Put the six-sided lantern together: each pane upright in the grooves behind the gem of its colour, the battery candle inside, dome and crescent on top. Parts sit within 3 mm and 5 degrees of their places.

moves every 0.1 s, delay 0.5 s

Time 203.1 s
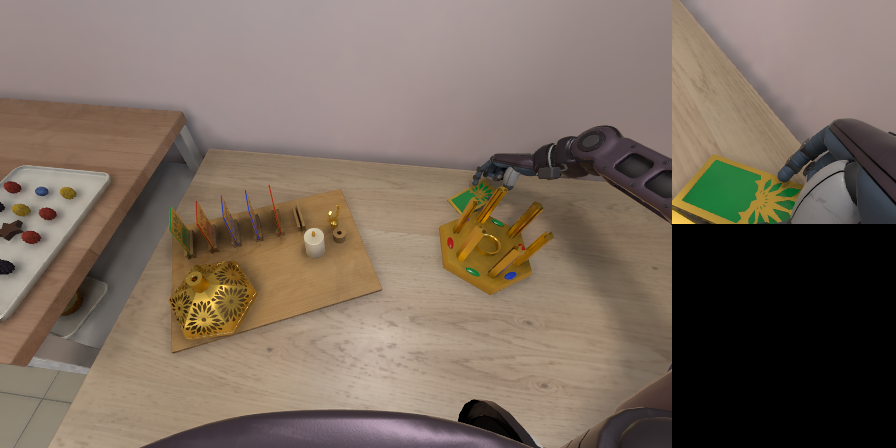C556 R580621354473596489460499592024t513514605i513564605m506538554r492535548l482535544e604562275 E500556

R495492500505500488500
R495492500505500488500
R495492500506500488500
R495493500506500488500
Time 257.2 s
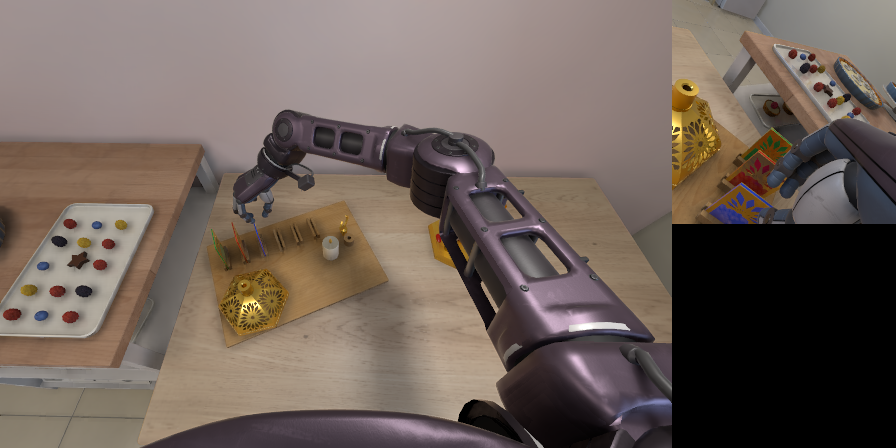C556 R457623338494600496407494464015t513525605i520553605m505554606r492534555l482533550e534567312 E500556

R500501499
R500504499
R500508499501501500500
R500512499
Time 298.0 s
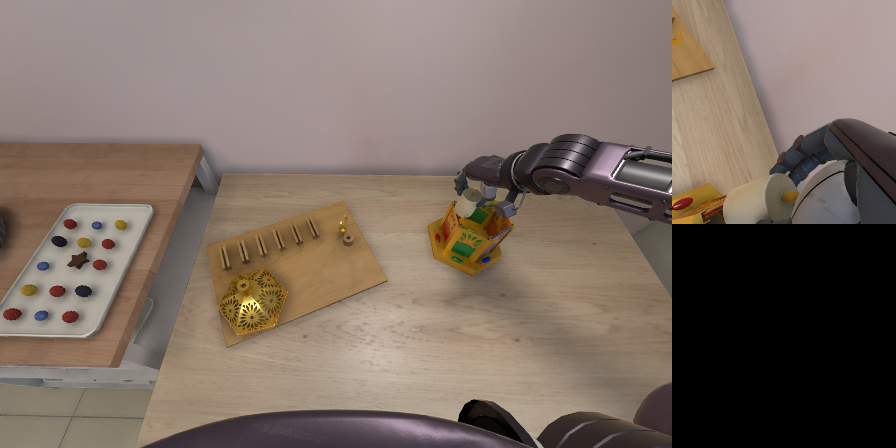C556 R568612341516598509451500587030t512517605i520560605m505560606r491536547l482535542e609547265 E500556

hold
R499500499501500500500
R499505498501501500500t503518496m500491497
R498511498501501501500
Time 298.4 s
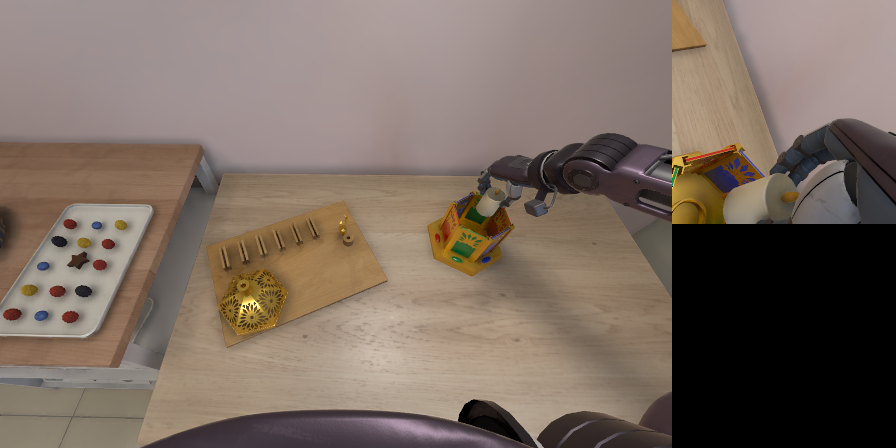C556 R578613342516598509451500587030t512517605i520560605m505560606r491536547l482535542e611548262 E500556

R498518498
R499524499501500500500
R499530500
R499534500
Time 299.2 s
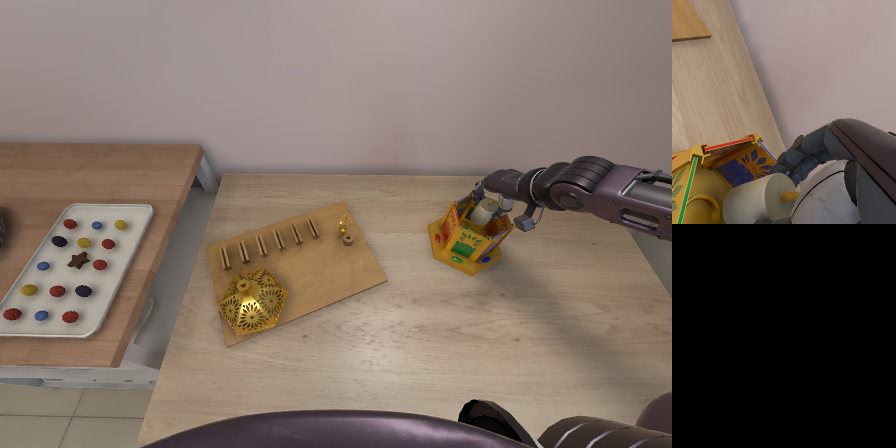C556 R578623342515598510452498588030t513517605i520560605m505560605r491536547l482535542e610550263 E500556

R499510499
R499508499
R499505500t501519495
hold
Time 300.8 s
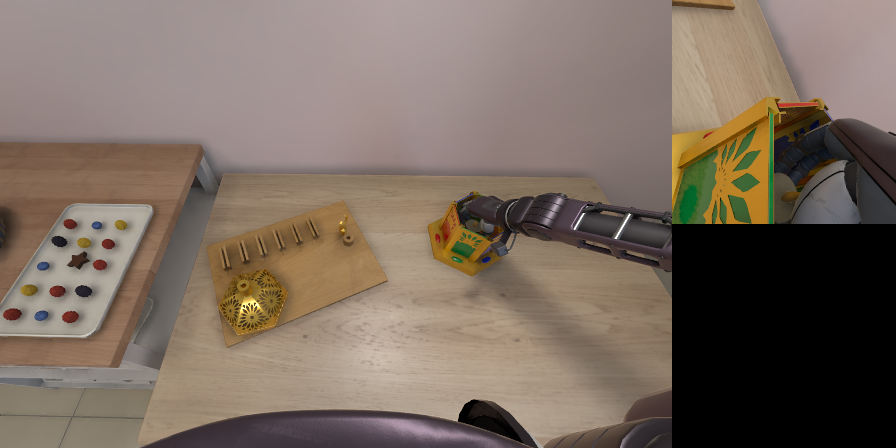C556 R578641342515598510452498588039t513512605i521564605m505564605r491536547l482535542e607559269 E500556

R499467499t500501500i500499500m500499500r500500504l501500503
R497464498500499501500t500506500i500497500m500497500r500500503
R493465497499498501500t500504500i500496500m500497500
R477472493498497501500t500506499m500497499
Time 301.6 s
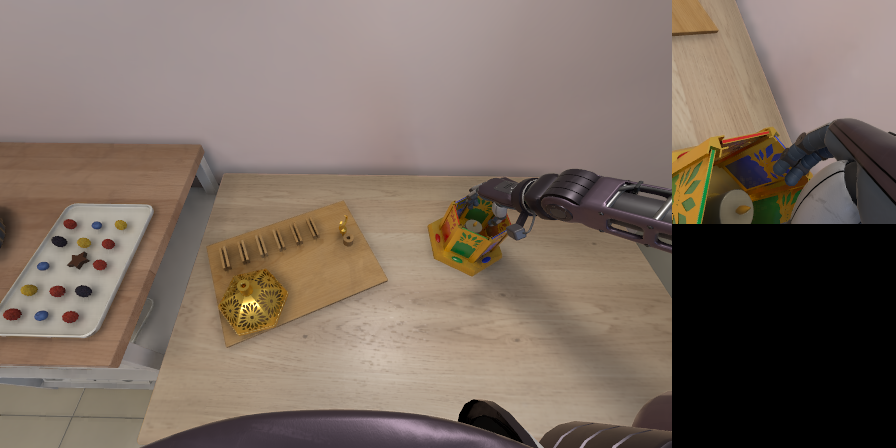C556 R578625342514598511451498587038t513514605i520565605m505565605r492534555l482533550e610553264 E500556

R449502484498495501500
R448502484498495501500
R448501484499495502500
R448501483499496502500
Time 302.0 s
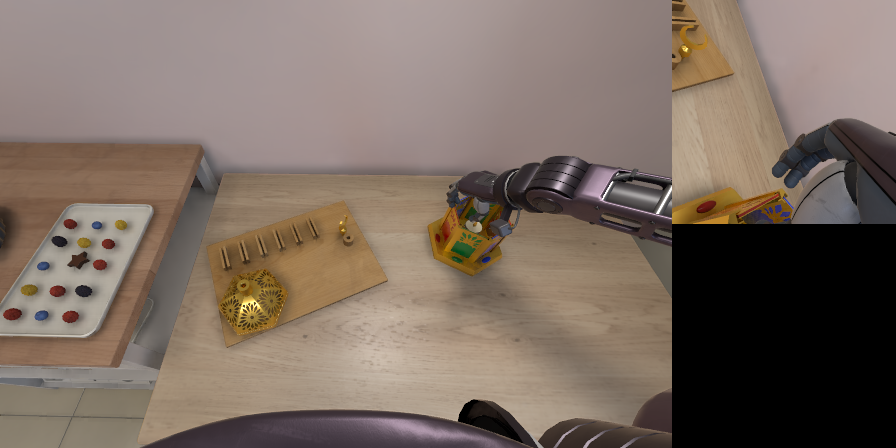C556 R558618336512599509444499583036t513515604i520563605m505564605r492534555l482533550e609551267 E500556

R449502483498496502500e477506531
R448502484498495502500e471507533
R448501484499495501500e467508533
R448502483499495501500e465511531
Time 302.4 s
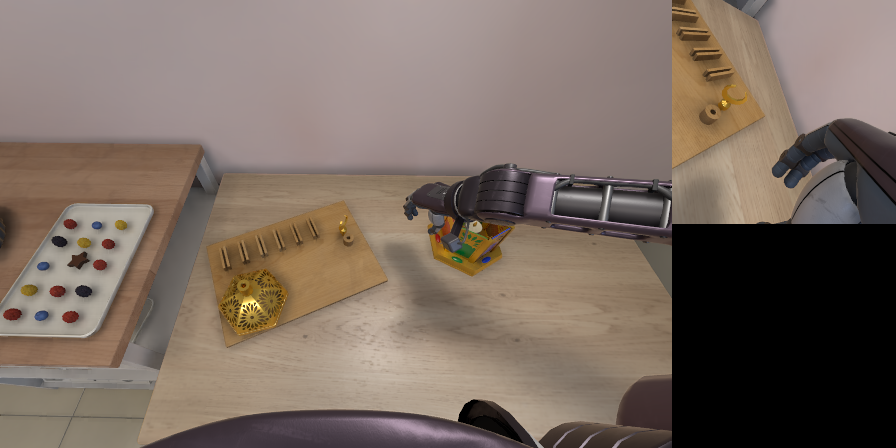C556 R538618330510599507439500579036t513515604i520563605m505564605r492534555l482533550e605551276 E500556

R449502483498495502500e461512528
R449502484498495502500e458511526
R449501484499495502500e455511523
R448501483499495501500e453510521
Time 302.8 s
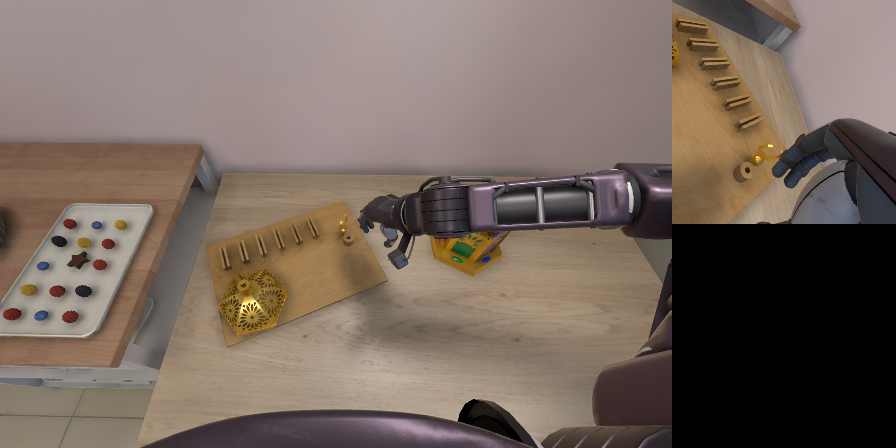C556 R516619323507600506434500575036t513515604i520563605m505564605r492534555l482533550e594555290 E500556

R449501484499495501500e452509517
R449502483499495502500e453509513
R450502483498496502500
R452503485498495502500
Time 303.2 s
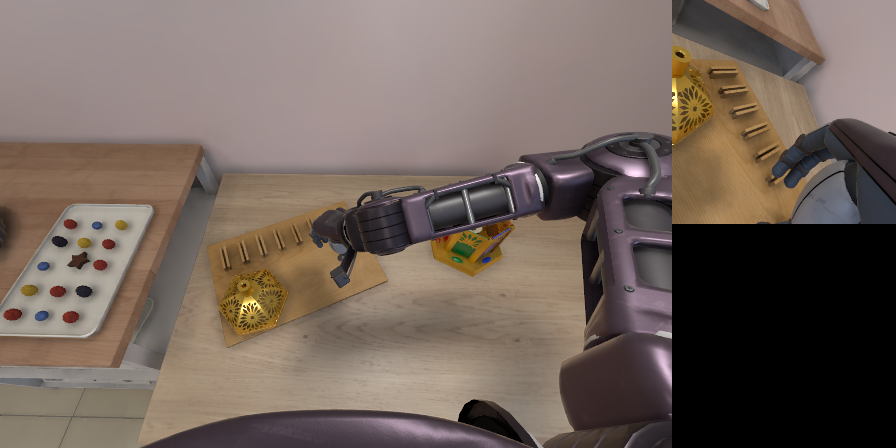C556 R491620315504600504428500569036t513515604i520563605m505564605r492534555l482533550e572561306 E500556

R457505486499495502500
R469507489499496501500
R482508494
R493505497
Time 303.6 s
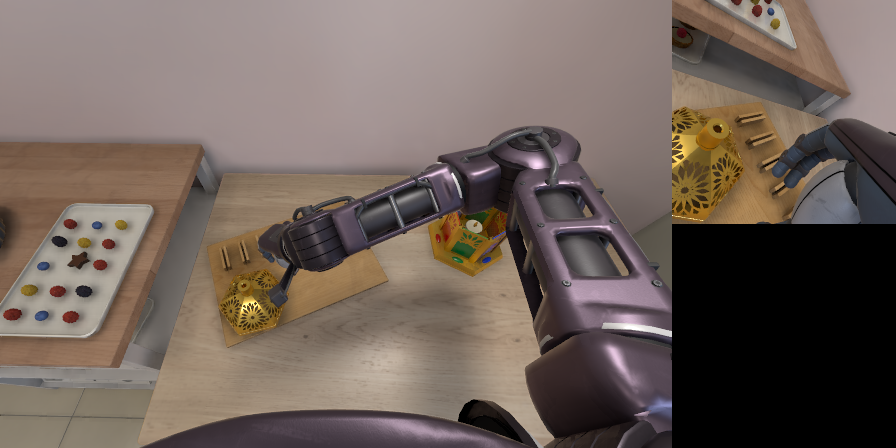C556 R468621308502600501423500564036t513515604i520563605m505564605r492534555l482533550e550565312 E500556

hold
R500500499
hold
R499501500
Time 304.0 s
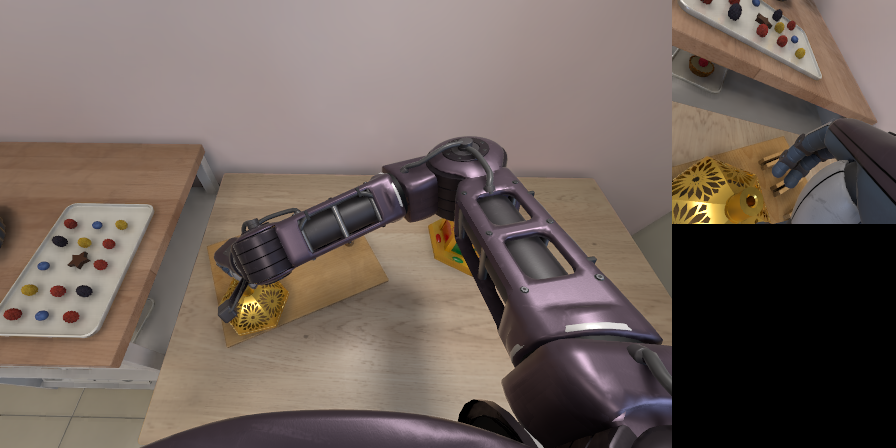C556 R455624304500600499420501560036t513515604i520564605m505564605r492534555l482533550e539568312 E500556

R500505500
R500509499e500503499
R500513499e499506498
R499516499e501509498
R499514499501500501500
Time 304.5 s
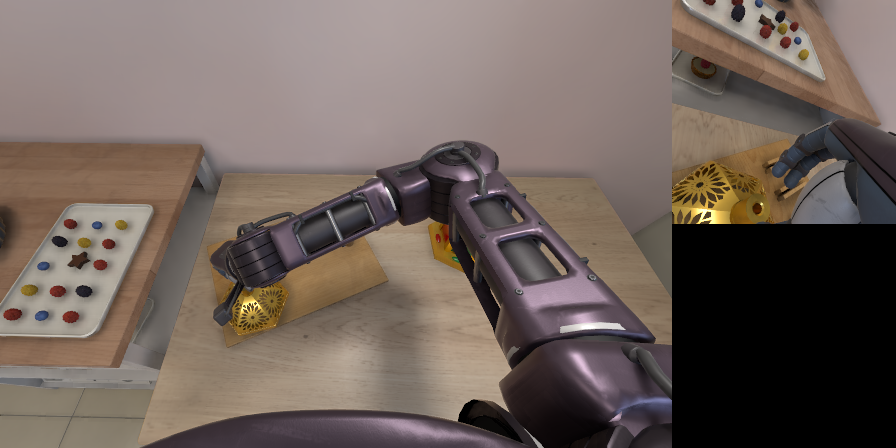C556 R454625304500600500420500560036t513515604i520563605m505564605r492534555l482533550e537570312 E500556

R500511500t500505500i500495500m500495500
R500507500500500500500
Ri500495500m500495500
R499501499t500504500i500495500m500495500
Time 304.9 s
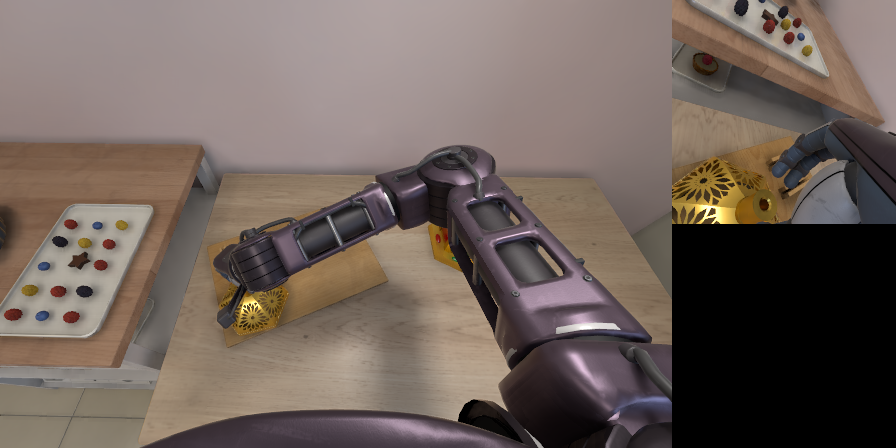C556 R454629304500600500420500560036t513515604i520563605m505564605r492534555l482533550e537572311 E500556

Rt500504500i500495500m500495500
Rt500504500i500495500m500494500
Rt500504500i500495500m500494500
Rt500499500i500494500m500494500
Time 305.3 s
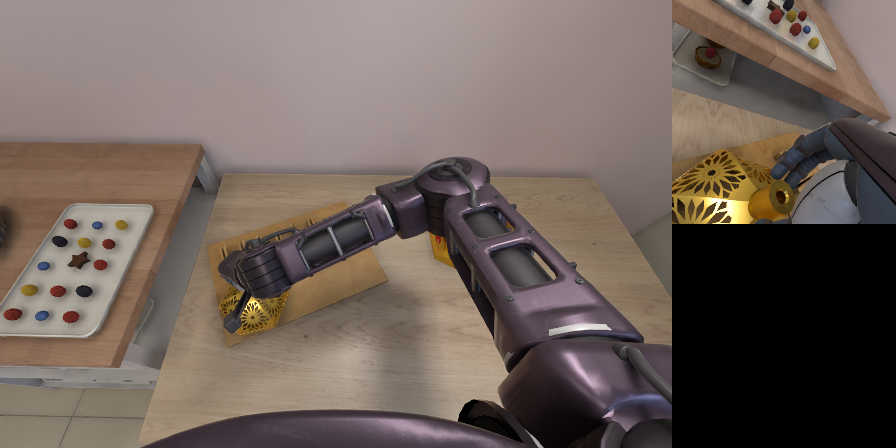C556 R454633304499600500420499560029t513518604i520560605m505560605r492534555l482533550e537575310 E500556

Rt500505499i500498499m500498499
Rt501513496i499496498m500496497r500500498l500500498
Rt502522493i499494497m500494496
Ri499492497m500492496r500500498
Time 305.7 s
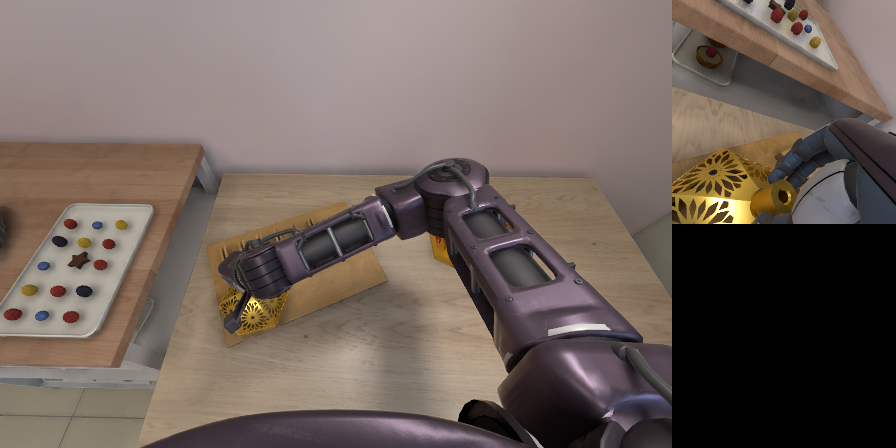C556 R454634304499600500420500559019t513522605i520554606m505554606r492534555l482533550e537575310 E500556

R500500499i498490497m500490496r500500498l501500498
Ri498490497r500500498
Rr500500498l501500498
Rr500500498l500500498
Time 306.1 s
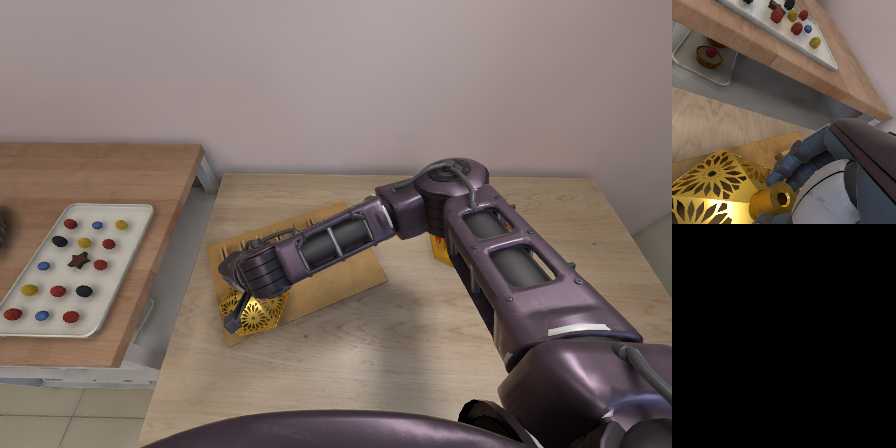C556 R454634304500600500420500559017t513522604i520552605m505552606r492534555l482533550e537575310 E500556

hold
R500495500r500500498l500500498
R500488500
R503479500r500501498l500501499
R509469502500499500500
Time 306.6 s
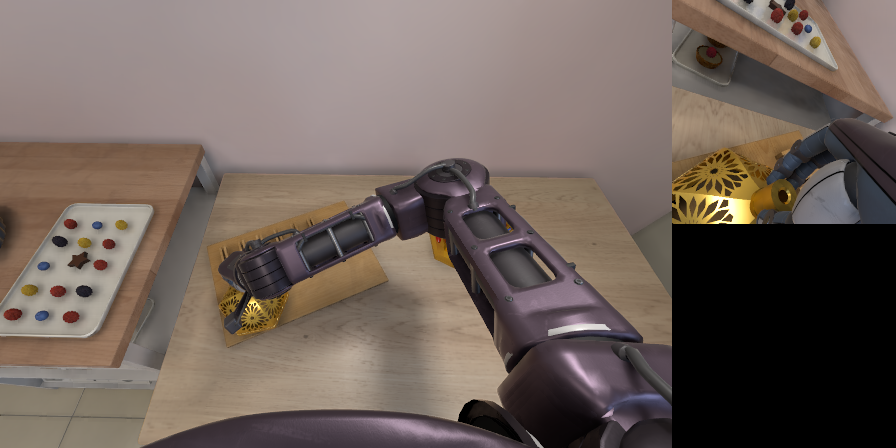C556 R454634304499600500420500559016t513524604i520552605m506552605r492534551l483533546e537575310 E500556

R520466506500498500500e522472506
R533469510500497500500e537468504
R542473513500496500500r500501499l500501499
R545476514500496500500
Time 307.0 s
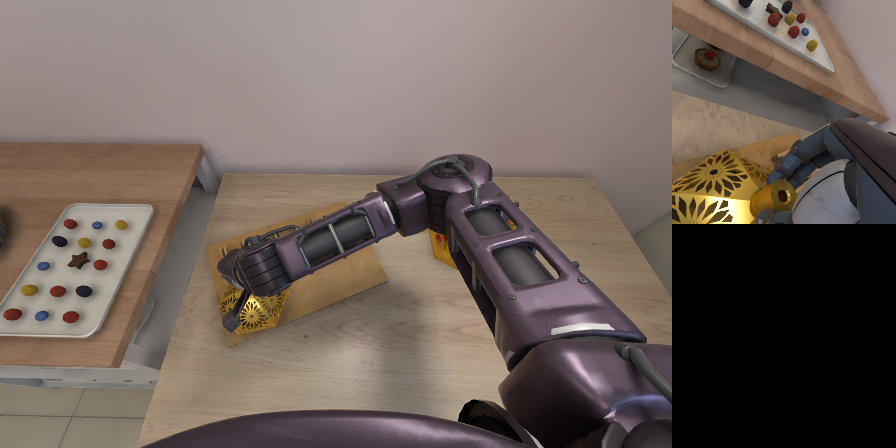C556 R455630304499600500420500559016t513524604i520552605m506552605r492534549l482533544e537574310 E500556

R546478514500497500500
R546479514500497499500
R546481514500497499500
R548483515500497500500e547474473
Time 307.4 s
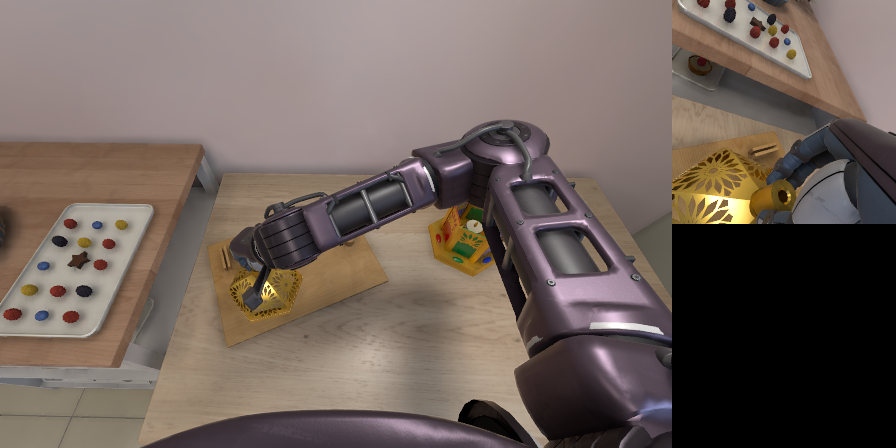C556 R468615308499600500417499556016t513524604i520552605m506552605r492535548l482534544e553560312 E500556

R548487514500496500500e543477470
R549490515500497500500e540485467
R548493515500497499500e535493467
R549495516500497499500e533497466
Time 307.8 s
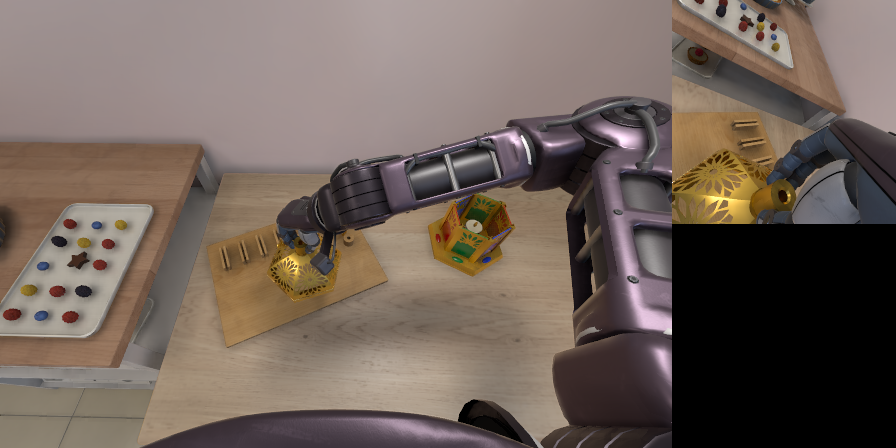C556 R486607314499600501415499552016t513524604i520552605m506552605r492536548l482535543e570552307 E500556

R549498516500496500500e529501467
R550499516500496500500e523503470
R550500515500496499500
R550500515500497499500
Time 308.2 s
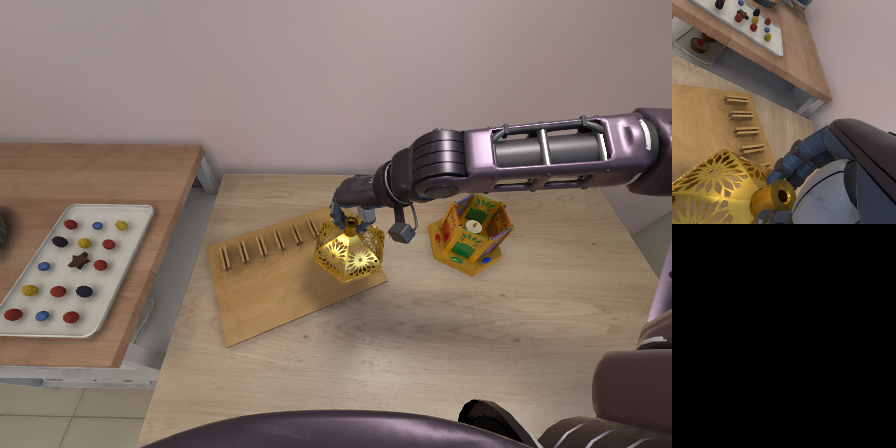C556 R508603320499600500412499548016t513524604i520552605m506552605r492536548l482535543e590544294 E500556

R550500515500497499500
R549499515500496499500
R550499516500496499500
R549499516501496500500
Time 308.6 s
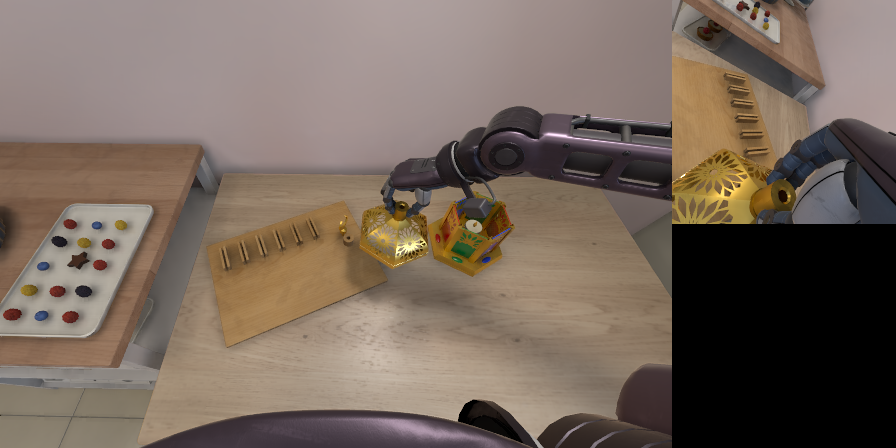C556 R530602327498600500410498544016t513524604i520552605m506552605r492536548l482535543e602544280 E500556

R548500515501496500500e500500499
R546501514500496499500
R536502512
R524505508500499499500
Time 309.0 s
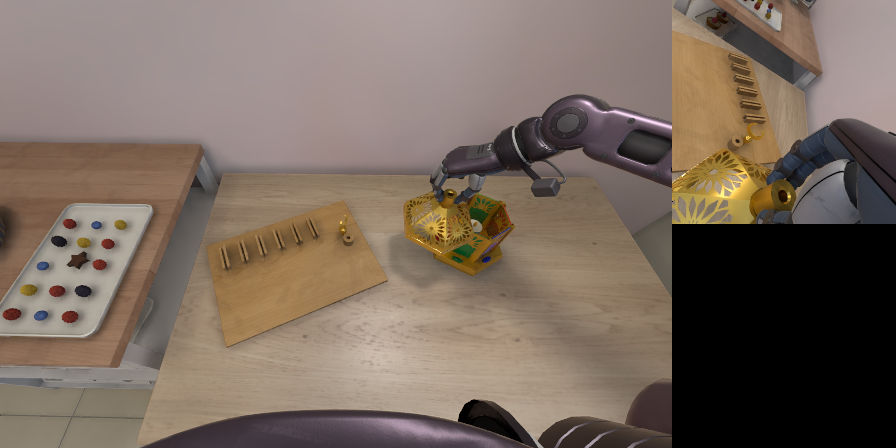C556 R553602334499600500408499539016t513524604i520552605m506552605r492536548l482535543e607547271 E500556

R513504504
R504501501
hold
hold
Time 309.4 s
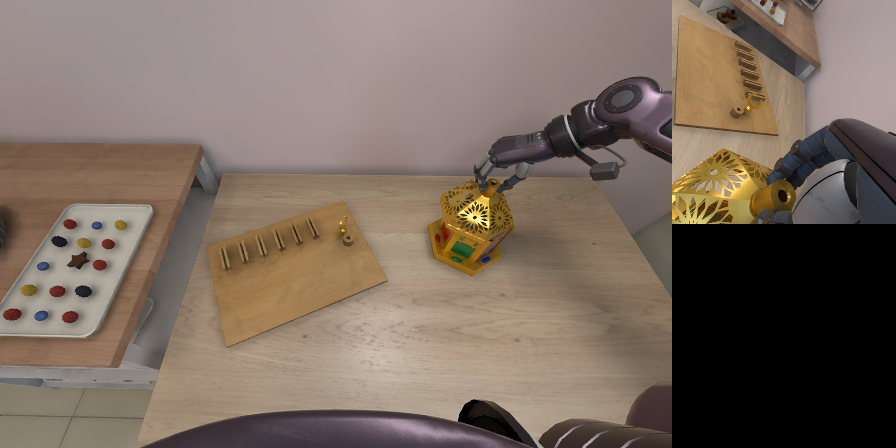C556 R574603340498600500406498534016t513524604i520552605m506552605r492536548l482535543e607549270 E500556

hold
hold
R498498499
hold
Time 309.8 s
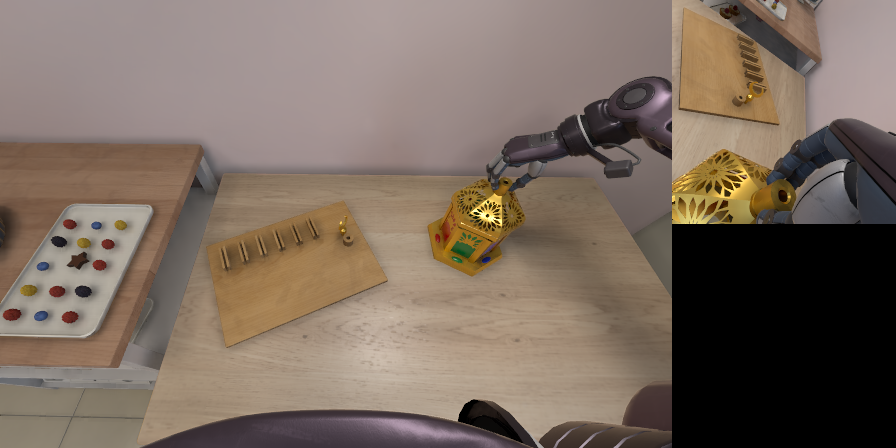C556 R579604342498600500406499534016t513524604i520552605m506552605r492536548l482535543e606550272 E500556

hold
hold
R499500499501499500500
R499503499501499501500
R499505499
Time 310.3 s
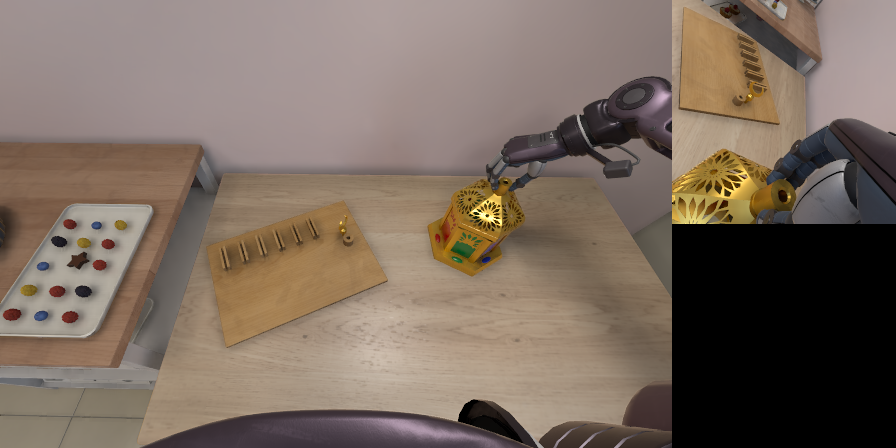C556 R579604342499600500406499534016t513524604i520552605m506552605r492536548l482535543e606550272 E500556

R499505499t503519494
R499505499
R499505499
R499503499
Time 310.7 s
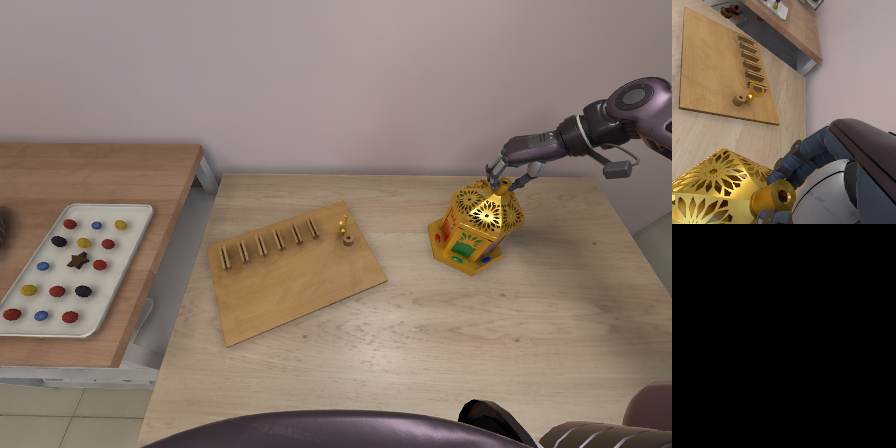C556 R579605342499600501406498533016t513524604i520552605m506552605r492536548l482535543e607550272 E500556

hold
hold
R499500499t501514496i499493498m499493497
Rt500505499i500498499m500498499
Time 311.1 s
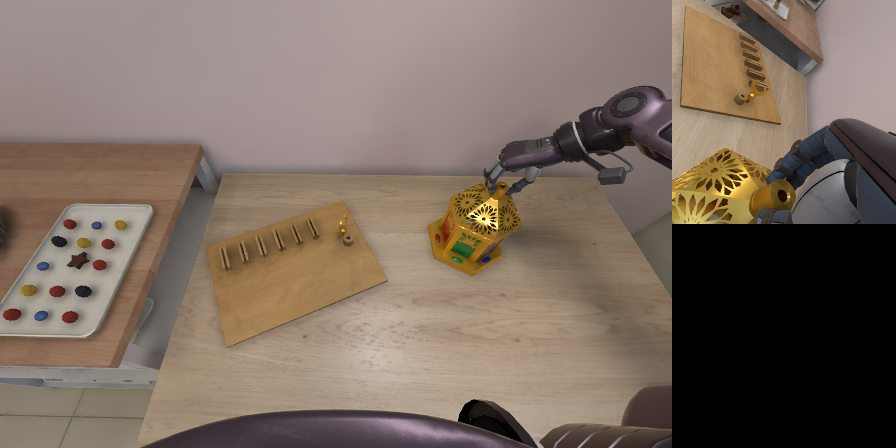C556 R579607342498600501406498533015t514524604i520552605m506552605r492536548l482535543e606551272 E500556

R499500499t500499500i500501500m500501500
Rt500497500i500503500m500503500
Rt500495500i500505500m500505500
Rt499492500i500509500m500510500r500500501l500500502
Rt499495500i500507500m500508500r500498505l500499503
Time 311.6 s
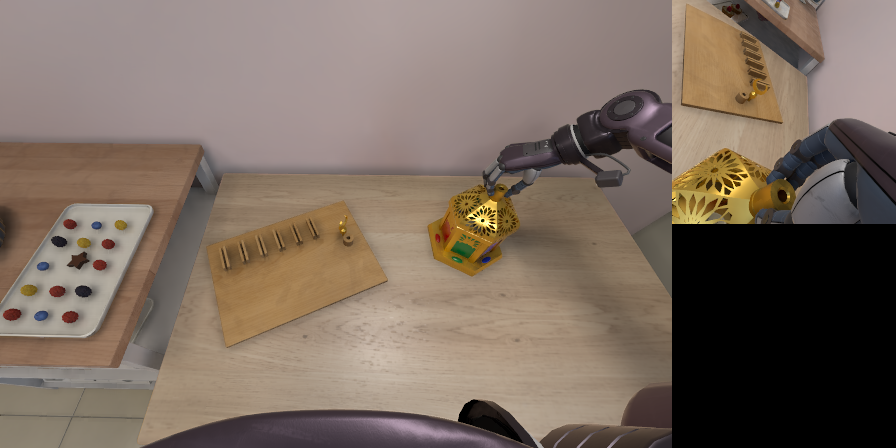C556 R579608342498600501406498533016t514524604i520553605m505552605r492536548l482535543e606552272 E500556

Rt499498500m500504500l500498505
Rr500499503l500499503
R499496500r500500502l500500502
R499489500r500500502l501500501
R495480499t500505500i500494500m500494500r500500503l501500503
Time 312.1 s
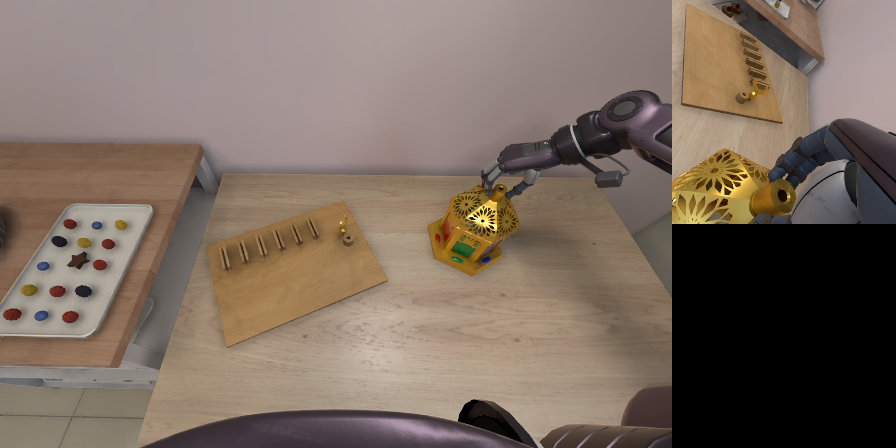C556 R579609342498600501406498533027t514518604i520558605m506558606r492536548l482535543e606552272 E500556

R488471499500501500500
R476471500500503500500t500505500i499494500m500494500
R461481501500504500500t500504500i499496500m500496500e497488505
R451493502500503500500t500502500i500499500m500499500
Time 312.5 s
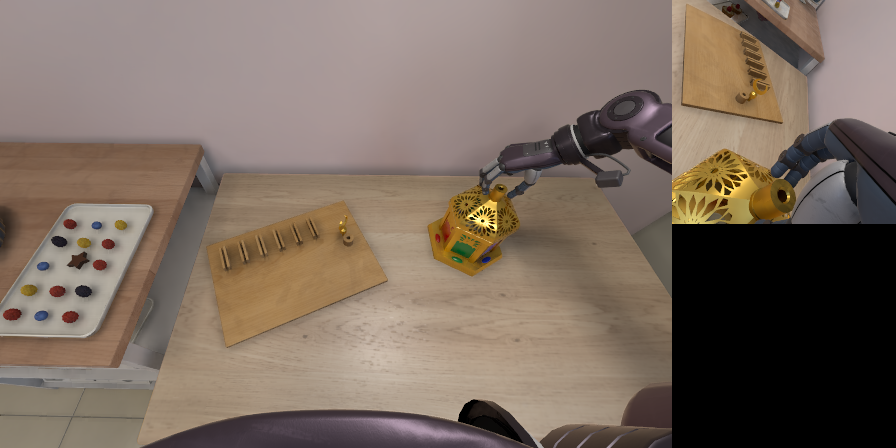C556 R579608342498600501406498533033t513516604i520563605m505562605r492534552l482533548e606552272 E500556

R447503502500503501500t500505499i500497499m500497499l500500499
R448512502500503501500t500502500i500499500m500499500
R450517502500503501500t500504499i500497499m500497499
R452521501501503501500t501509497i499494498m500495498r500500498l500500498
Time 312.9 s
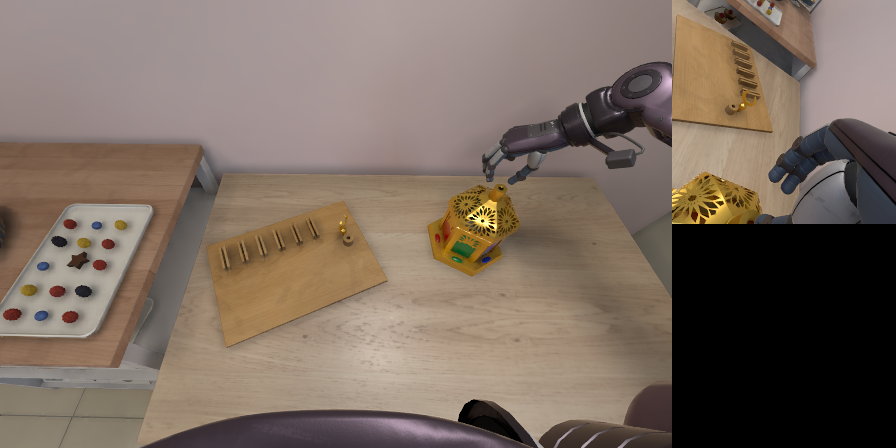C556 R574598342498600501406498535023t513521604i520557606m505557606r492534555l482533550e607548271 E500556

R454525501501503501500t500499500i500501500m500501500r499500500l500500501e484501521
R455528501500503501500t499497501i500502501r500500501
R456527501500503500500r500500501l500500501
R455529501501503500500
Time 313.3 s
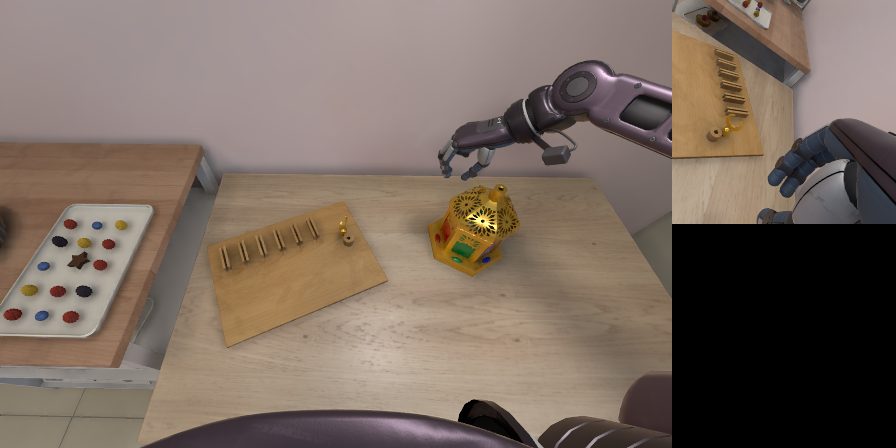C556 R552598343498600501408497539016t513525604i520554605m505554605r492534555l482533550e603546277 E500556

R456529501501504501500
R458528501501504501500
R461528500501503500500
R469524500500503500500
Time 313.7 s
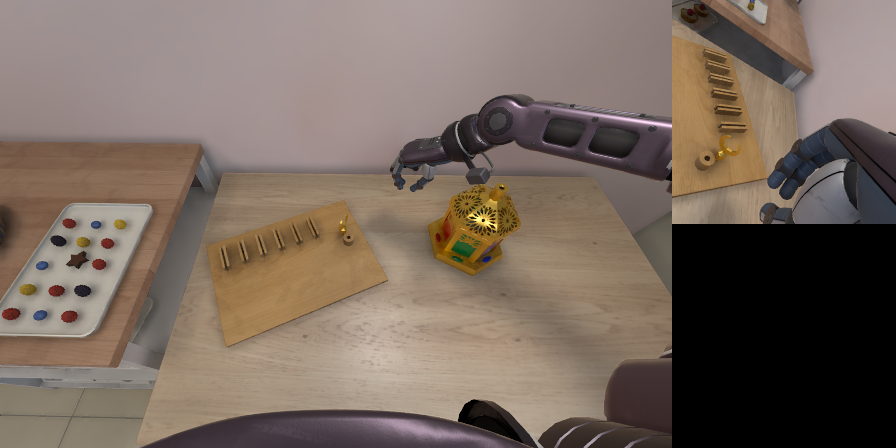C556 R529610345497600501410496544015t513526604i520553605m505554605r492534556l482533550e593547291 E500556

R480519500e482511510
R490512500e490507505
Re496504502
R499501499
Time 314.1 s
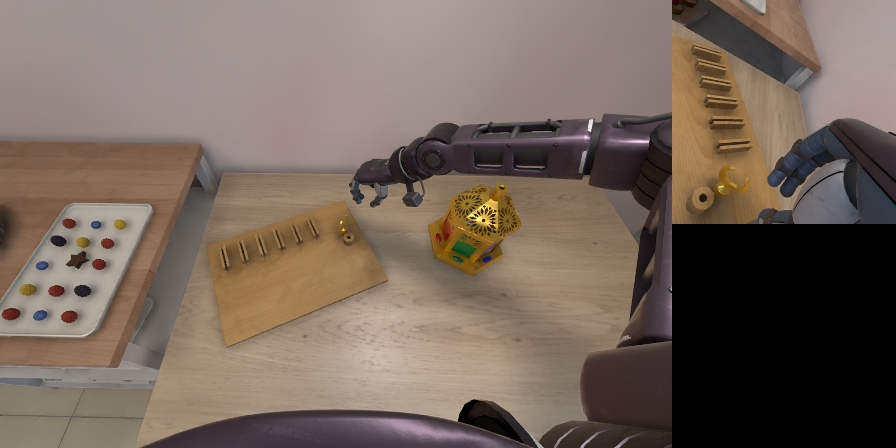C556 R513621346496600502412496548016t512525604i520554605m505554605r492534555l482533550e583550299 E500556

hold
hold
R499504500
R499509500501500500500
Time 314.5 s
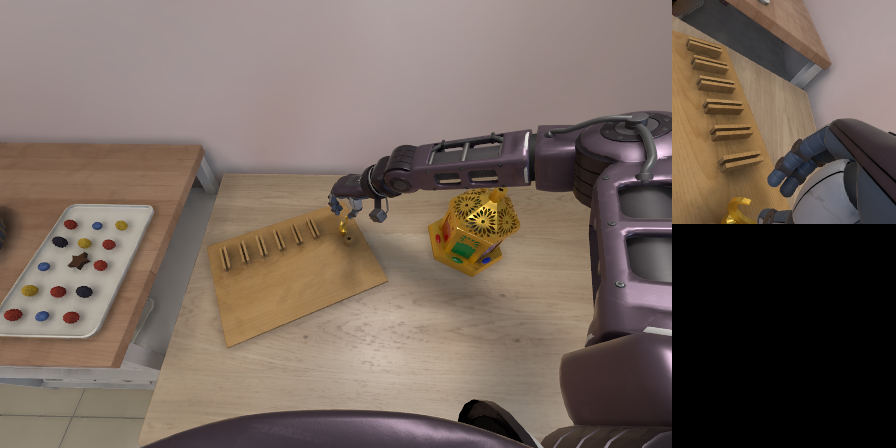C556 R504631346496600502414496550016t512525604i520554605m505554605r492534555l482533550e575555304 E500556

R499513499
R500516499
R500517499
R499516499
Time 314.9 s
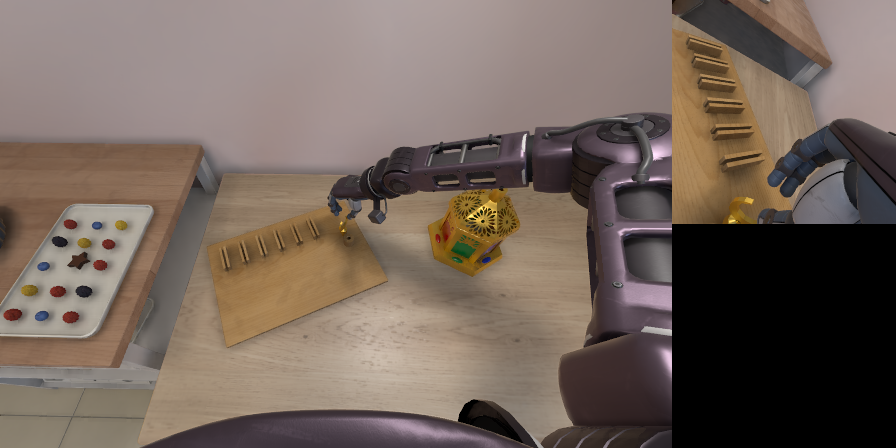C556 R503631346496600502414496550016t512525604i520554605m505554605r492534555l482533550e575556305 E500556

R499514500501500501500
R499511500t500505500i500495500m500495500
R500507499
R499503499i500495500m500495500
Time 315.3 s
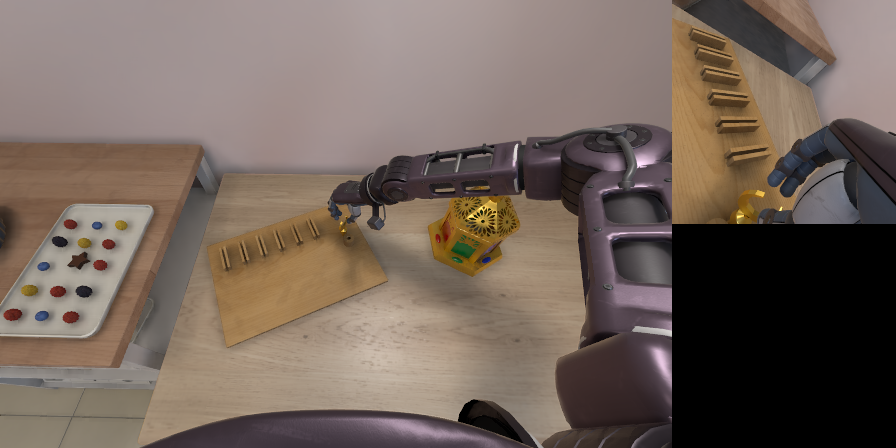C556 R503637346496600503414495550016t512525604i520554605m505554605r492534555l482533550e574559305 E500556

Rt500504500i500495500m500495500
Rt500504500i500495500m500495500
Rt500504500i500494500m500495500
Rt500504500m500495500
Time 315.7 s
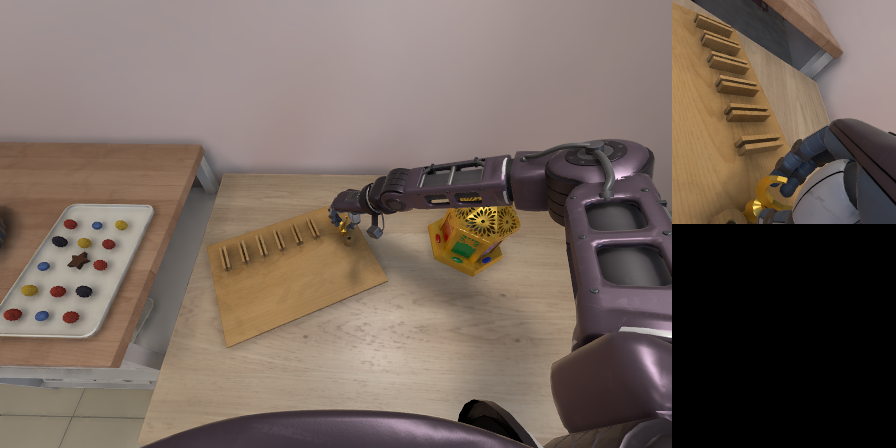C556 R503643346495600503414494550015t512525604i520553605m505553605r492534555l482533550e573564305 E500556

R500498499t500504499i499498499m500499499
R500492499t501509497i499497498m499497498r500500498l500500498e500491502
R500483499t502513494i499495497m499496496e503486501
R502471499500503499500t502512495m499495497r500500497l501500498
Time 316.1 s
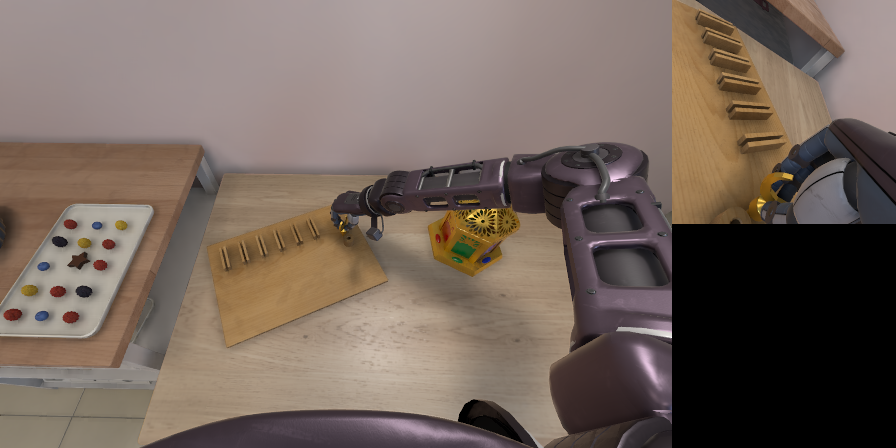C556 R503644346495600503414494550003t513531604i520546606m506547605r492534555l482533550e572565305 E500556

R507462499500506500500t501512496i498493498m500493497l501501498
R513458498500511500500r500500498
R519457498500515500500r500500498l500500498
R523456498500517500500
